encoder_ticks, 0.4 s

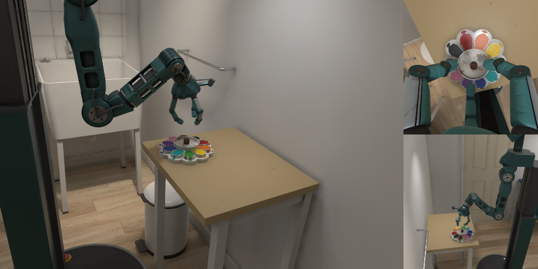R joints 0 -2 133 33 -92 136, 411 63 932, 21 4 -98, -57 -81 -15, 52, tips 0 -35 152, 29 17 152, -30 17 152. Torso joints 708. Base. Camera 127 -958 1344, 28 87 -41, 96 -28 7
2053,2023,3567,2428,1002,3592,52,0,-35,152,29,17,152,-30,17,152,708,0,0,2048

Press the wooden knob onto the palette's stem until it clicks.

2060,2052,3631,2446,996,3607,55,0,-36,152,31,18,152,-30,17,152,708,0,0,2048
